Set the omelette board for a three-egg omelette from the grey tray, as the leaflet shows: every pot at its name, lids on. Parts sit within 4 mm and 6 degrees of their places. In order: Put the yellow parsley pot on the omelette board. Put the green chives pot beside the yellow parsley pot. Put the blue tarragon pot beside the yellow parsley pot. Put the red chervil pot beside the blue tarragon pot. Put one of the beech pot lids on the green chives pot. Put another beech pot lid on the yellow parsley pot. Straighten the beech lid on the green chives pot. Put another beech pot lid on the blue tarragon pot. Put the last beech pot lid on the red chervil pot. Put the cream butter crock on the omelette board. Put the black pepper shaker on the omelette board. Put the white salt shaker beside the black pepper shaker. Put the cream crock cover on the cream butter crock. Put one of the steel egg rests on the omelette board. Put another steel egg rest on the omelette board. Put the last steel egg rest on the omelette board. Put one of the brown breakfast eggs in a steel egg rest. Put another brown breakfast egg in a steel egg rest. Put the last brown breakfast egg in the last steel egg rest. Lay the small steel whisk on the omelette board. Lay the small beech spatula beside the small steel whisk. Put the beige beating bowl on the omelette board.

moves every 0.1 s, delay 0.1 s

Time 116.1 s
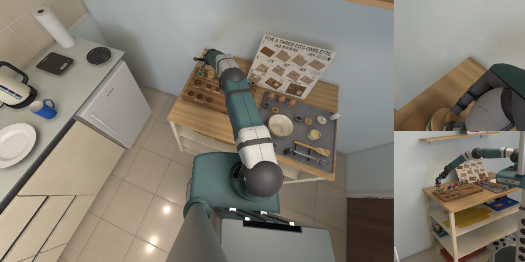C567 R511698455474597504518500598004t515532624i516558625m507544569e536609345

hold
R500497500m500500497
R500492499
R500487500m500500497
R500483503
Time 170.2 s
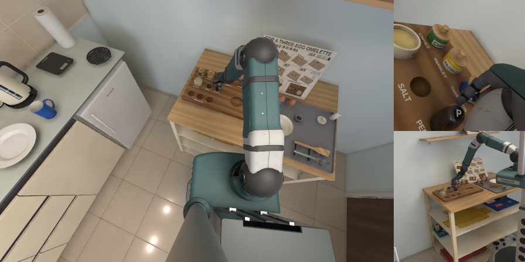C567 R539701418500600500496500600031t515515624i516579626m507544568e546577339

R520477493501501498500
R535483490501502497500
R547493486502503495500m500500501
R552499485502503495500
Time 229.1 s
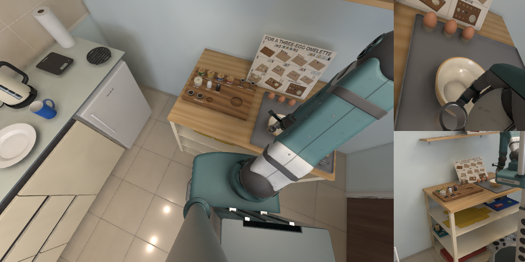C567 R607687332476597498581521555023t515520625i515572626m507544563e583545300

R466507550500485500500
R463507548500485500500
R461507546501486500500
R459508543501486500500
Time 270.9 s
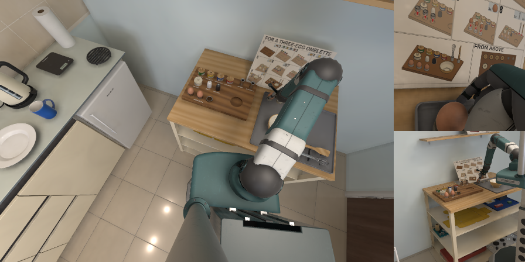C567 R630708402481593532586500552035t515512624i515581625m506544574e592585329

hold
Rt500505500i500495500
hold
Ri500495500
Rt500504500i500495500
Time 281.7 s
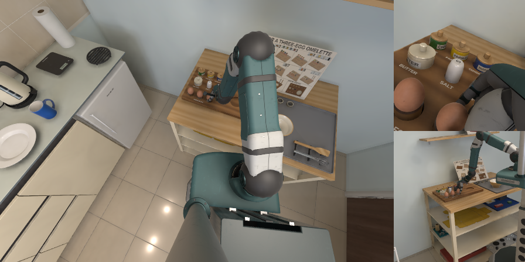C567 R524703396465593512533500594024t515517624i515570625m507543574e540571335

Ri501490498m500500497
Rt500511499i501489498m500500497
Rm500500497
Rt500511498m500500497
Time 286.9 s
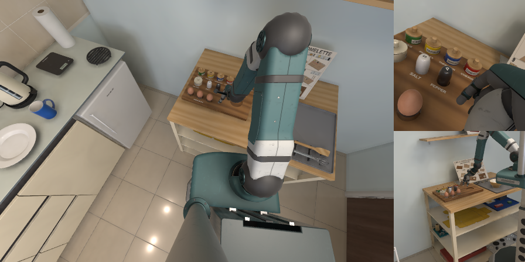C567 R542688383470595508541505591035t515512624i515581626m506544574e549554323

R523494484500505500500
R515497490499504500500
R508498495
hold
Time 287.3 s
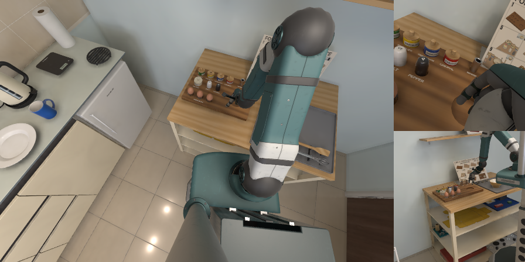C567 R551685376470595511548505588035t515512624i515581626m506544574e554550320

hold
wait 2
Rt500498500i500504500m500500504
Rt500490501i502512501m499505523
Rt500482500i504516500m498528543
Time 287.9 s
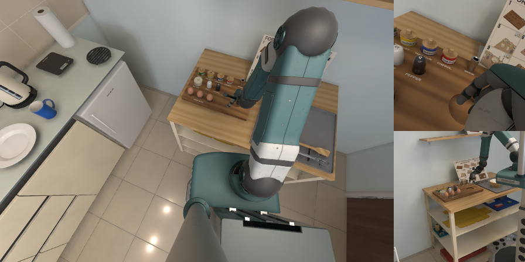C567 R552685375471595510549506587036t515512624i515582626m506544575e555550319

Rt500480498i502518498m499551543
Rt500486498i502511499m500551526
Ri503507498m499530507
Rm500518500
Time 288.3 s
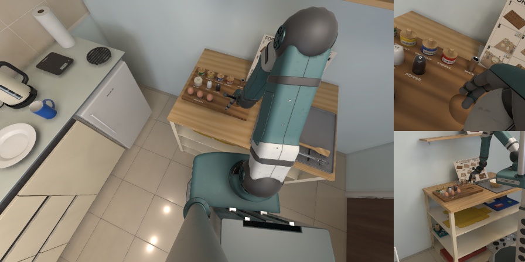C567 R552685375471595510549506587090t515491624i519604625m504589625e555550319

hold
hold
hold
hold
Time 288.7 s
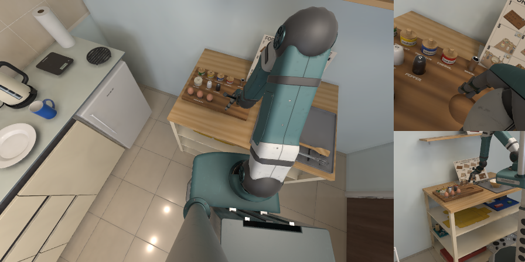C567 R552685375471595510549506587096t515488623i521601626m504606625e555550319

B496500495
B489500486
B482500474
R501499498 B475501464
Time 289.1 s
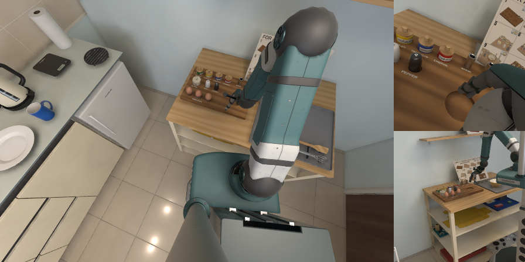C567 R552685375471595510549506587096t515488623i521601626m504606625e554550319

B467501454
R501500500 B460502447
B455502439
B451503433
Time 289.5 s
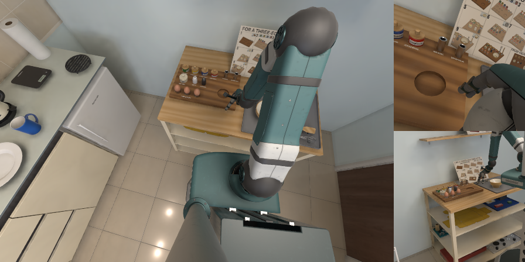C567 R553685375471595510549506587096t515488623i521601626m504606625e553550321

B446504427
R501500499 B443504423
B441504422
B440505420
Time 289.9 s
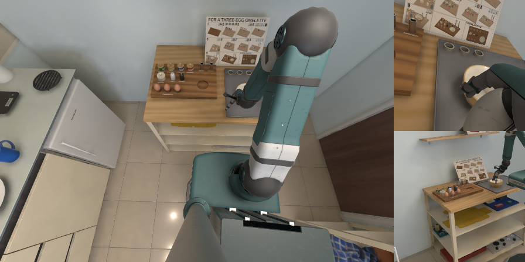C567 R553685375471595510549506587096t515488623i521601626m504606625e553550322

B440505419
B441505421
B443504425
B446504429
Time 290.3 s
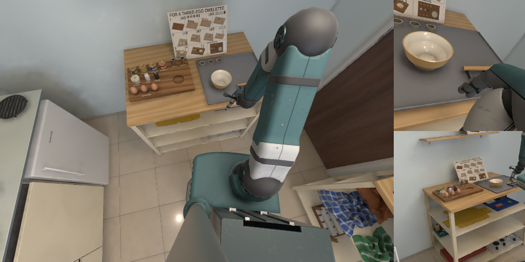C567 R553685375471595510549506587096t515488623i521601626m504606625e553550323

B450504433
B455503439
R500500501 B460502448
B466502456
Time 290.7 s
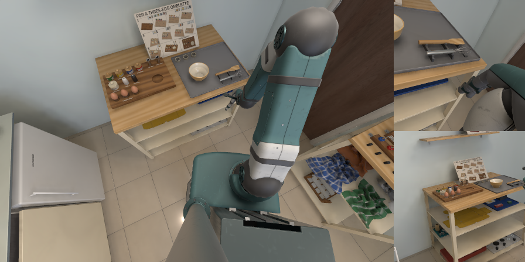C567 R553685375471595510549506587096t515488623i521601626m504606625e553550322

B473502464
R500500501 B480501474
B489501486
R499501501
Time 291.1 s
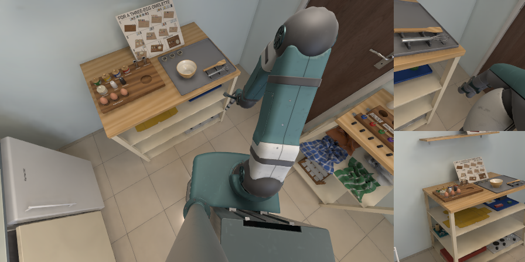C567 R552685375471595511549505587096t515488623i521601626m504606625e554550320

R499501501
hold
hold
hold
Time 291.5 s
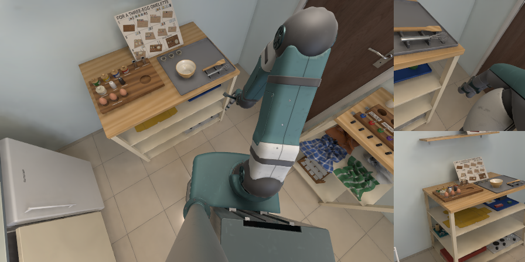C567 R552685375470595510549506587096t515488623i521601626m504606625e554550319

hold
B500500500
B502500501
B509500501
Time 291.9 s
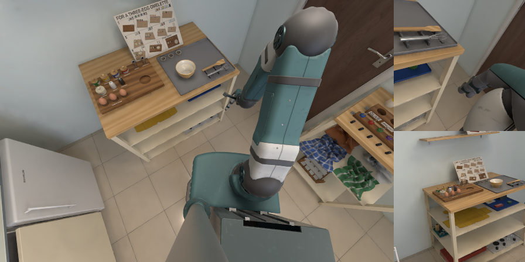C567 R552685375471595510549506587096t515488623i521601626m504606625e555550319

B518500501
B527500499
B535500498
B543500499
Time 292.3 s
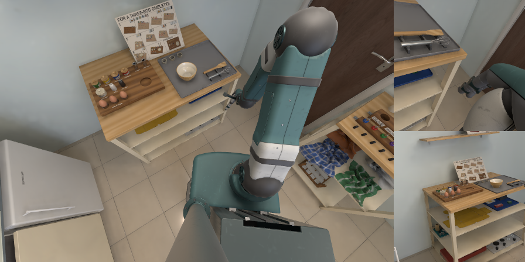C567 R552685375471595511549506587096t515488623i521601626m504606625e554550317

B550500500
B557500501
B562499502
B566499503
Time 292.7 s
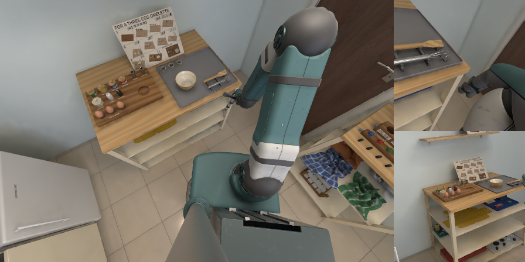C567 R552685375471595510549506587096t515488623i521601626m504606625e554550316

B569500505
B570500507
B571500505
B571500505
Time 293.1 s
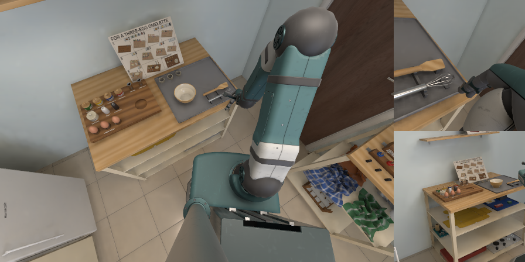C567 R552685375471595510549506587096t515488623i521601626m504606625e554550315

B569500506
B565500505
B561500505
B556500505
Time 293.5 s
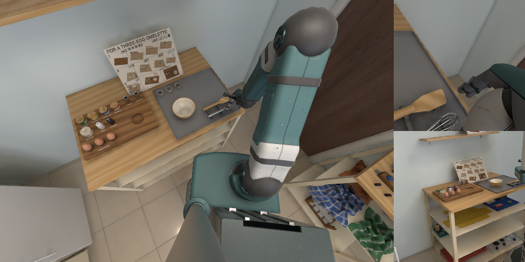C567 R552685375471595510549506587096t515488623i521601626m504606625e554550315

B550500505
B543500504
B535500503
B527500502
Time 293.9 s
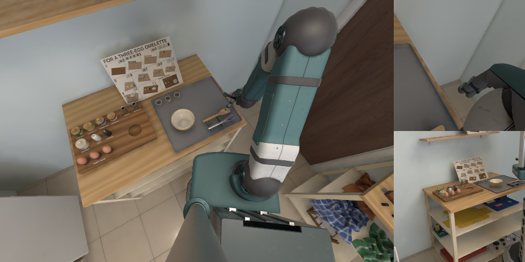C567 R552685375471595510549506587096t515488623i521601626m504606625e554550317

B518500501
B508500501
hold
hold
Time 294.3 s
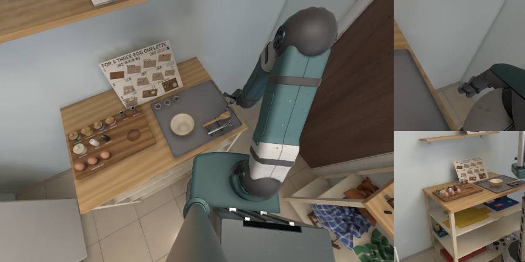C567 R552685375470595510549506587096t515488623i521601626m504606625e554550318

hold
hold
hold
hold
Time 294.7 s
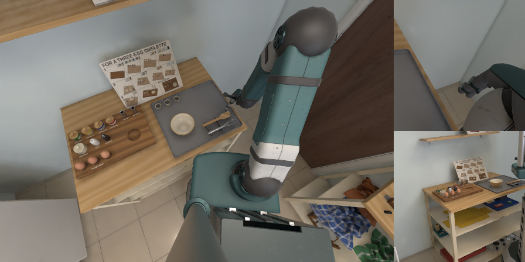C567 R552685375471595510549506587096t515488623i521601626m504606625e555550319

R499500500499502502500t500512501i500495500m500492500
R498501501497503503500t500516501i500491500m500488500
R496502501495505505500t500514500m500488500
R494502502494508507500t500511500i500495498m500488500
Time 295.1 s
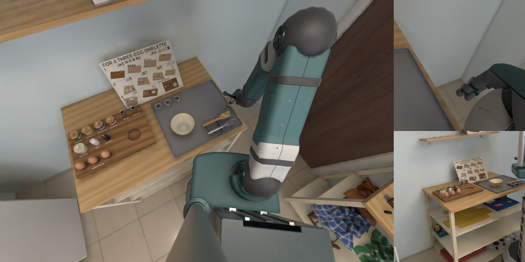C567 R552685375469595509551509586084t515499625i521595627m504599625e554550319

R493502502492511509500t500513500i500493499m500488500
R492503501491512509500t500514500i500490500m500488500
R492503501491513509500t500512500i500489500m500488500
R492503500491513508500t500510500i500489500m500488500
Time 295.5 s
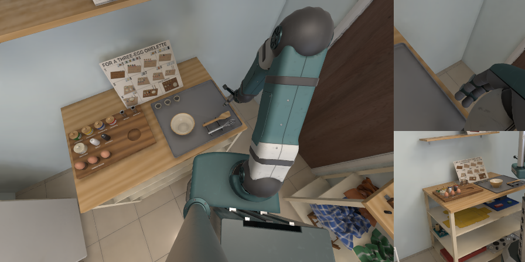C567 R548687376457590504562526574052t515516624i521583626m504582625e553550319

R492503499490513508500t500507500i500488500m500488500
R493503498490514507500t500502500i500494500m500495500
R493503497490514506500t500502500i500494500m500496500
R493502497490514506500t500502499i500497499
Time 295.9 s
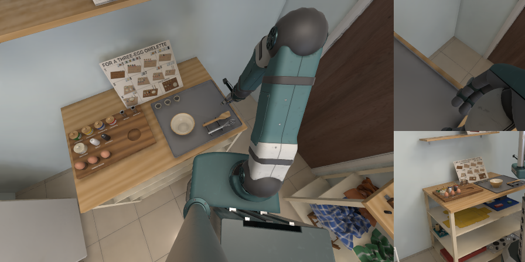C567 R544688375448585501572543555033t515524624i521572626m504570625e552551320

R493503497490514505500t500502500i500497500
R493503496490514504500t500503500i500497500
R494503495490514504500t500498500i500501500
R494503494490515503500t500499500i500500499
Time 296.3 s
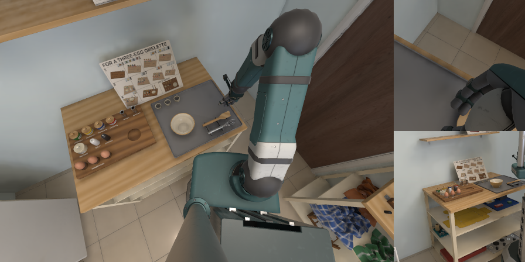C567 R541689373442581500577555531027t515526624i521568625m504568625e550552321

R494503493490515502500t500499500i500501500
R494503493490515502500
R494502493490515501500
R495502492490515500500
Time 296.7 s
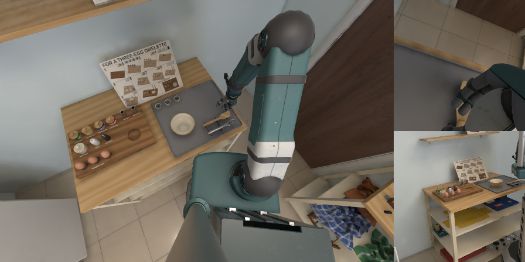C567 R538690370440580502580560504029t515525624i521569625m504568625e548553323

R495503491490515499500
R495503490490515499500
R495503490490514498500
R496502489489514497500
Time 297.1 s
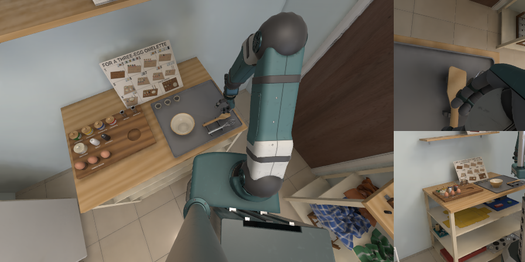C567 R536691367442581504579558478029t515525624i521569625m504568625e546554324

R496502488489515496500
R496502488490515496500
R496503487490514495500
R497503487490514494500
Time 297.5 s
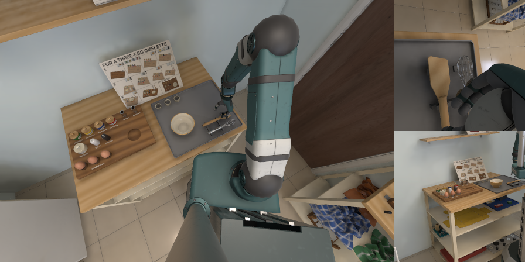C567 R535692361447585504574548452029t515525624i521569625m504568625e544556325

R497502487490514494500
R497502486491513493500
R498502485491513492500
R498502484490513492500
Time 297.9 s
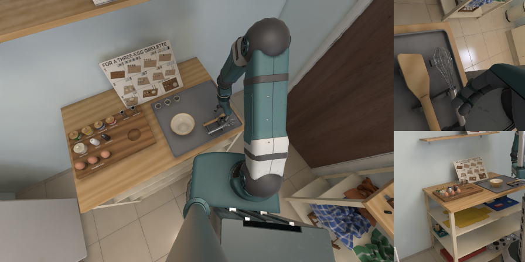C567 R534694355457590501566533432029t515525624i521569625m504568625e541559327

R498503484490512491500
R498503484491512490500
R498502485492511491500
R499502486493509492500
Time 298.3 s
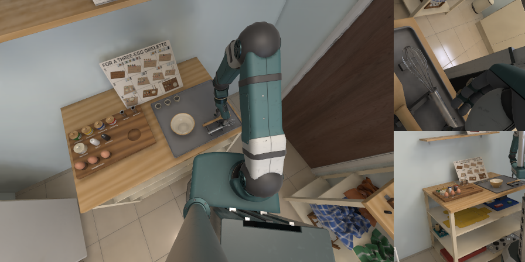C567 R533695348470595496555514418029t515525624i521569625m504568625e538562329

R500501490495506494500
R500501494497504496500
R500501497
hold
